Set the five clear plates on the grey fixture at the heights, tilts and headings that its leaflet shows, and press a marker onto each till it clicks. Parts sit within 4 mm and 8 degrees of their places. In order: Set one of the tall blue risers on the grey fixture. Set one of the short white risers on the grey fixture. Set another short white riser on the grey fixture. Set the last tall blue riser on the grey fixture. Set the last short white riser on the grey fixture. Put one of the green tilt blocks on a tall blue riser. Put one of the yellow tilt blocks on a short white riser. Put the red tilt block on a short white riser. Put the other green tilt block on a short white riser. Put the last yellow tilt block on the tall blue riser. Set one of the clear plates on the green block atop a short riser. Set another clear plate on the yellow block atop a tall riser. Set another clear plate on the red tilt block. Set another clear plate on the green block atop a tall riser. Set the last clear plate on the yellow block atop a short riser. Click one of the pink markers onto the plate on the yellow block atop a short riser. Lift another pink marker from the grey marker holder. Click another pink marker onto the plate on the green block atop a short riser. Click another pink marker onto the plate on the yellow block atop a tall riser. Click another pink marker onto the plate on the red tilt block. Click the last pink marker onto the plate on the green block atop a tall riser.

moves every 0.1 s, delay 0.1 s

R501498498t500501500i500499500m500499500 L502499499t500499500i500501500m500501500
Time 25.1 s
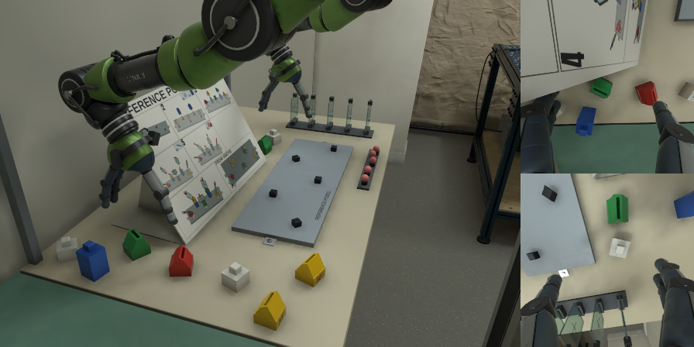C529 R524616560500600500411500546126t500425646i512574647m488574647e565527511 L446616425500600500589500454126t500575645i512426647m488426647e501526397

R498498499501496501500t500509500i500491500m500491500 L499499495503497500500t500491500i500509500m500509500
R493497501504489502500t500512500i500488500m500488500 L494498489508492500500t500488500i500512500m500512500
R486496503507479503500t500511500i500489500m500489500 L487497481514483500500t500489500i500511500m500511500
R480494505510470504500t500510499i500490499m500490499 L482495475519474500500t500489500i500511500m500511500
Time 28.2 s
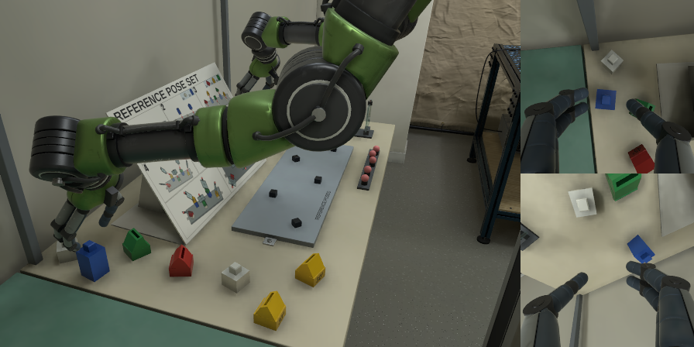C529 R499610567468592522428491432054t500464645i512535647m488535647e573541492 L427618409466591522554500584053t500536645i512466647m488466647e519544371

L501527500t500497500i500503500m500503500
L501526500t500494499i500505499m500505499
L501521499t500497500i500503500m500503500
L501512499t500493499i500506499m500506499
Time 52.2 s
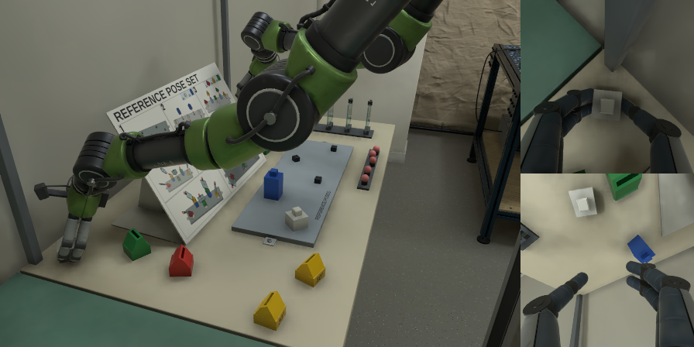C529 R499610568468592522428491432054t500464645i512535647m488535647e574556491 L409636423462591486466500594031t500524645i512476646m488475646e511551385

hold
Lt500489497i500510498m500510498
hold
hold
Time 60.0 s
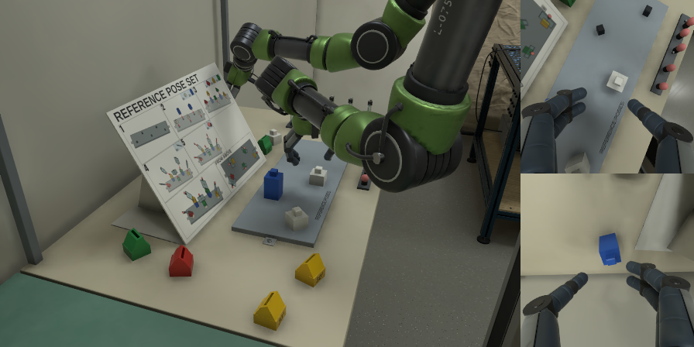C529 R479615559460591507480499402054t500464645i512535647m488535647e570554491 L532614477505592538600494503058t500538645i512463646m488462646e553566381

R496506497 L460484447496463492500
L458488447496463492500
L456490446496464492500
L455492446497464492500
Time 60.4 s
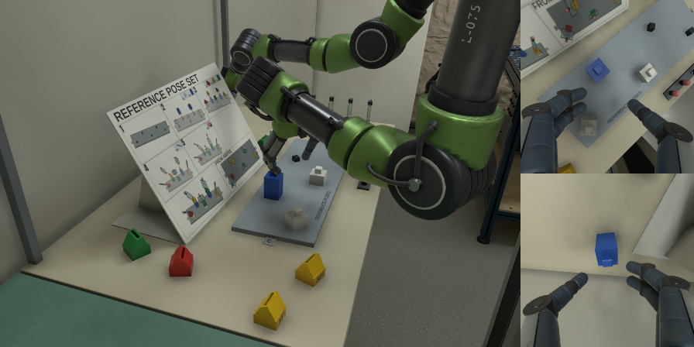C529 R477617558460591505490501401054t500464645i512535647m488535647e569553492 L516609458498594533586484549058t500538645i512463646m488463647e560568367

L455493446497464492500
L455494446496464492500
R501499499 L455494446496464492500
L454494446496464493500
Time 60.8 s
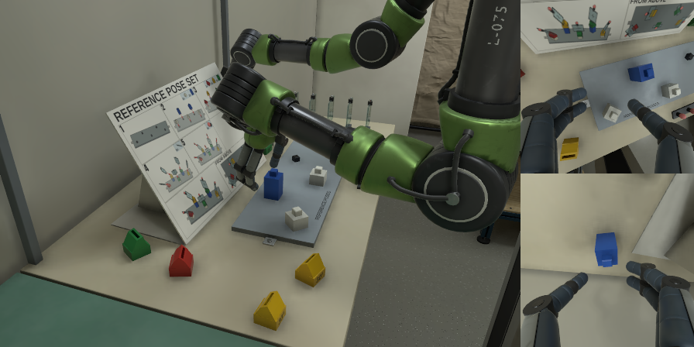C529 R477617558460591505490500401054t500464645i512535647m488535647e569553492 L503607442495596529561480577058t500538645i512463646m488463647e564568363

L454494446497464493500
L455495448497465493500
L458495450497467493500
L465496459497473494500
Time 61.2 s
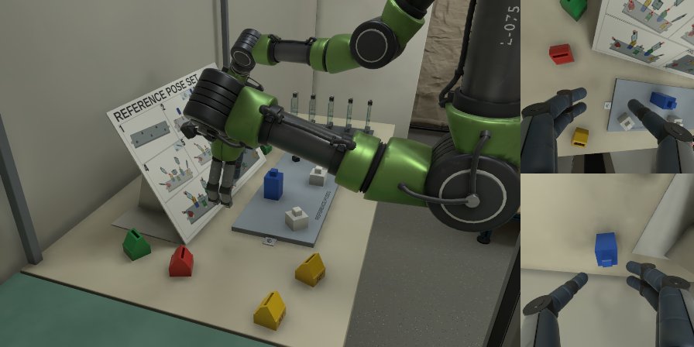C529 R477617558460591505490500401054t500464645i512535647m488535647e569553491 L485605423494597523519479596058t500538645i512463646m488463647e566568364

L474497468498479496500
L484498481
L493499490499494500500
hold
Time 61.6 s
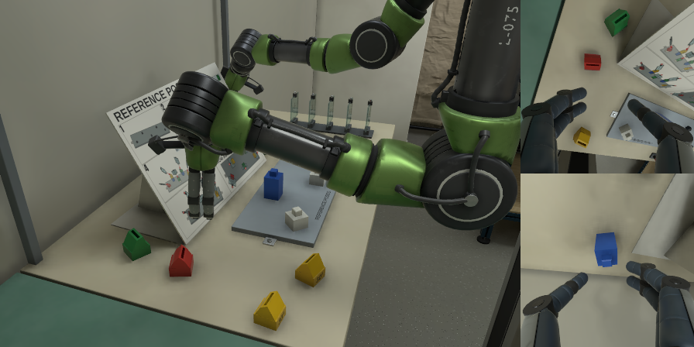C529 R476617558460591505490501401054t500464645i512535647m488535647e569553491 L478604415494598520500480598058t500538645i512463646m488463647e564568365

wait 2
L501499500500500500500
hold
R501506500
R501519500
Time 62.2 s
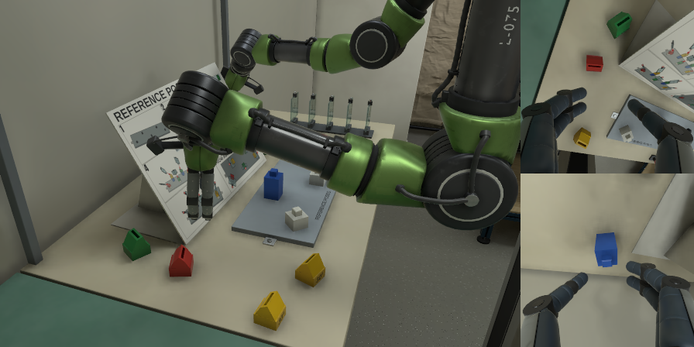C529 R477617558460591505490501401054t500464645i512535647m488535647e569553491 L478604414493598520499480598058t500538645i512463646m488463647e564568365

R502530500t500502500i500498500m500498500
R501534500t500510499i500492499m500492499
R501528499t500503500i500498500m500498500
R501516499t500511498i500491499m500491499
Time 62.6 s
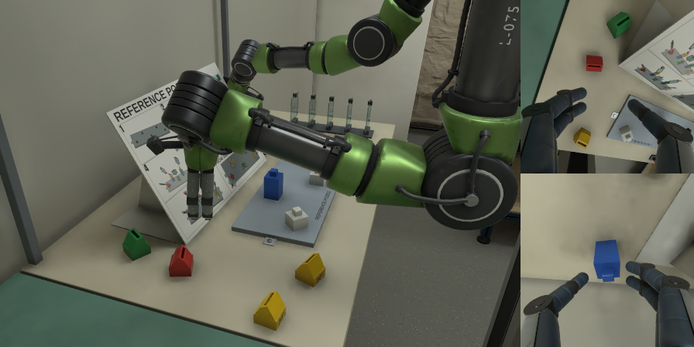C529 R477625558460591504490500401049t500466645i512533647m488533647e567552493 L478604414493598520499480598058t500538645i512463646m488463647e564568365

Rt500498500i500501500m500501500
hold
Rt500503501i500496500m500496500
Rt500503501i500496501m500496501
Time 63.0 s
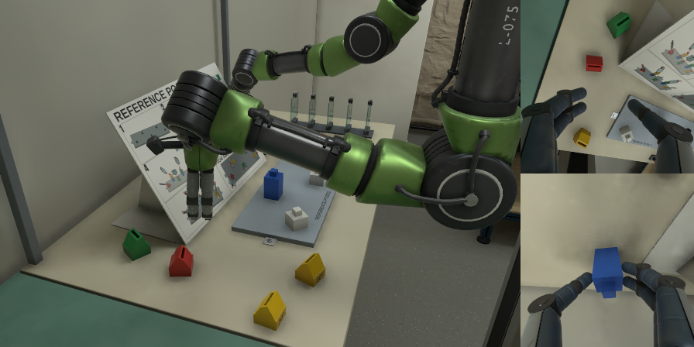C529 R477630558460591505490501401042t500470645i512529646m488529646e566551493 L478604414493598520499480598058t500538645i512463646m488463647e564568365

Rt500504501
Rt500504500i500496500m500496500
Rt500504499
Rt500513496i500490497m500490497
Rt500520492i500484495m500484495
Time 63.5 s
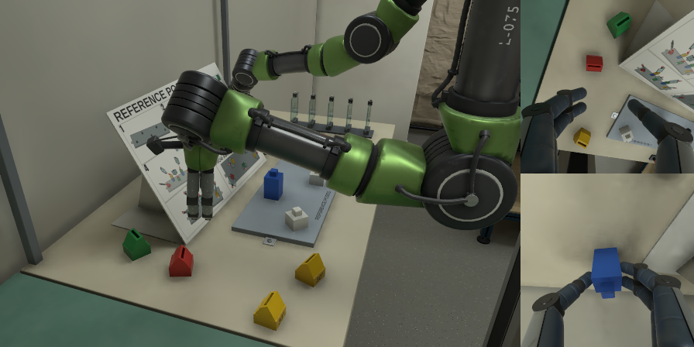C529 R477630558460591505490501401034t500474646i512525647m488525647e566551493 L478604414493598520499480598058t500538645i512463646m488463647e564568365

Rt500520492i500484495m500484495
Rt500519493i500484495m500484495
Rt500517494
hold
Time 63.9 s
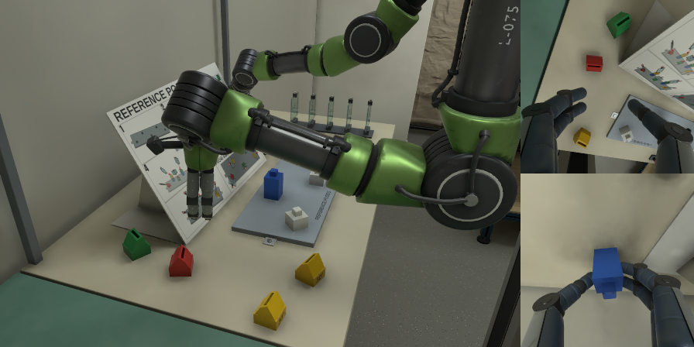C529 R477630558460591505490501401030t500477644i512524646m488524646e566551493 L478604414493598520499480598058t500538645i512463646m488463647e564568365

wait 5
R503490499499499501500
R508480498499497501500
R521470496498493502500
R536465493497489502500
R551464487497486502500
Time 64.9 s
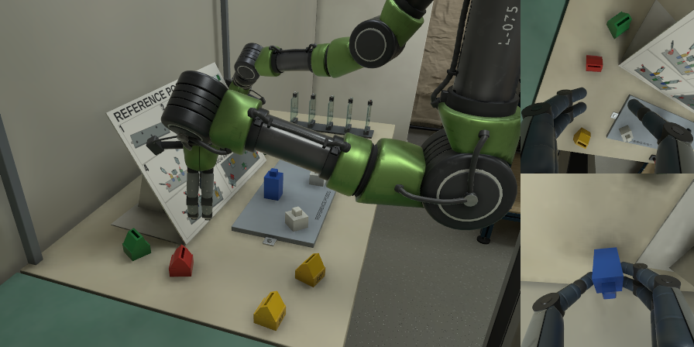C529 R479625558459591502493499400030t500477644i512524646m488524646e571554492 L478604414493598520499480598058t500538645i512463646m488463647e564568365

R560465479497484502500
R564471468498483502500
R565478458499483501500
R564489449500483500500
